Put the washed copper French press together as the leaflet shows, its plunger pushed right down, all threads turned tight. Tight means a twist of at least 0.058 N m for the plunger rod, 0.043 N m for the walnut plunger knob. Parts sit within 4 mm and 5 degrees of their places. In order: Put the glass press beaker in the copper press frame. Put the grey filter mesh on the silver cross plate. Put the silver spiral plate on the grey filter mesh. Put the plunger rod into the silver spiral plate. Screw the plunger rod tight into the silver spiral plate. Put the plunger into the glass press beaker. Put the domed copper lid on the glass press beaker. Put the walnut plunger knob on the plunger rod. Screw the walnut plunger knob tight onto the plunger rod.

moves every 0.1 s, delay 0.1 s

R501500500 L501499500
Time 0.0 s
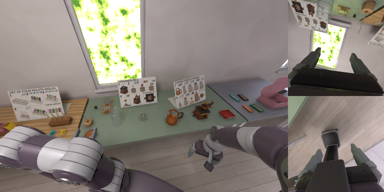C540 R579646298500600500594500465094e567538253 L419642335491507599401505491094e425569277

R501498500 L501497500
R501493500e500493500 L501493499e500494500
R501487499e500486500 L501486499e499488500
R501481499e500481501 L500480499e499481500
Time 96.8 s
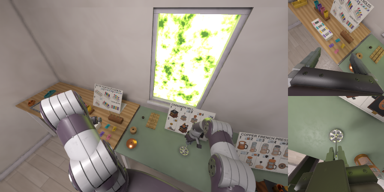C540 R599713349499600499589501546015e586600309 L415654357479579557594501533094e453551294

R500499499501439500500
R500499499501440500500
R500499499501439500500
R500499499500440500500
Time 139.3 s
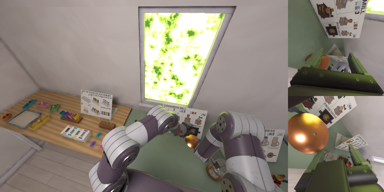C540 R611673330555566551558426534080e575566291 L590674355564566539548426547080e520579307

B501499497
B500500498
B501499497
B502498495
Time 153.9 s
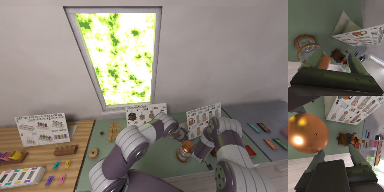C540 R611697331549575544565435539080e580585301 L590698357557575533556435551080e527597313

R499497505 L502498497
R498498506 L501498498
R497498505
R496498504 L500499497
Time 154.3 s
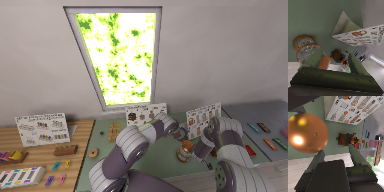C540 R611697332549575544565435539080e580585301 L591698357557575533556435551080e527597313

R496497503 L499499496
L500499495
L501499495
R498499503 L501500495
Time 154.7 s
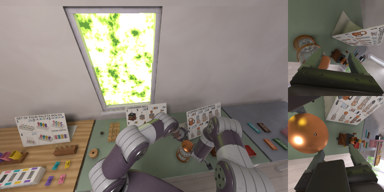C540 R611697332549575544565435539080e580585301 L590698357557575533556435551080e527596314

R498500503 L501501495
R498501503 L501502495
R497503503 L501504496
R497504503 L501506496
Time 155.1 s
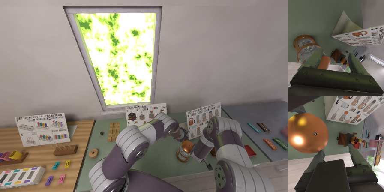C540 R611698332549575544565435539080e580586302 L590699357557575533556435551080e527597314

R497506504 L501508495
R499507504 L502508496
R498505504 L502507496
R498502504 L501504496
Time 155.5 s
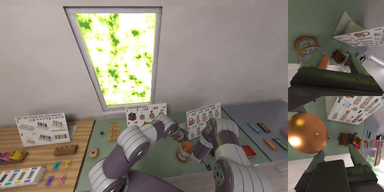C540 R611701332549575544565435539080e580589302 L590702357557575533556435551080e527600314

R497500503 L500502495
R497499503
hold
hold
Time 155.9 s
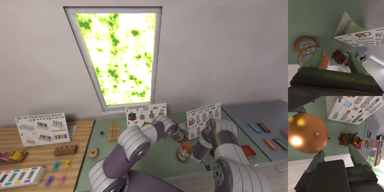C540 R611703332549575544565435539080e580590303 L590703357557575533556435551080e528601314

R498499504 L502500496
L502501496
R497500504 L501502495
R497500504 L501502495
R497500504 L501502496
